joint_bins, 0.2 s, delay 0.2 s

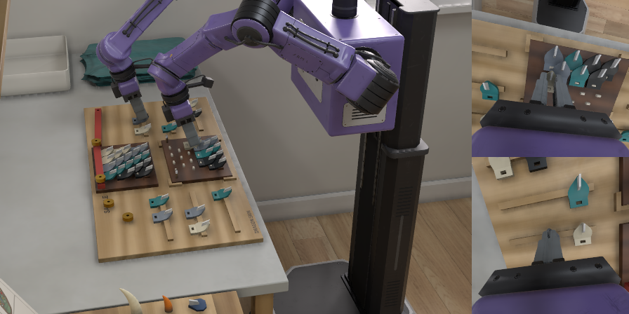R joints 121 18 22 77 -6 -82 42, 532 -243 36, -29 0 -96, 2 100 -1, 3. L joints 125 -14 38 81 5 -73 65, 420 -58 45, -29 0 -96, 2 100 0, 17. Torso joints 682. Base. Camera 707 1709 1044, -19 -84 -51, -98 22 0

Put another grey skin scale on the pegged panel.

142 123 130 140 135 124 138 0 138 139 128 142 128 128 125 123 128 128 128 128
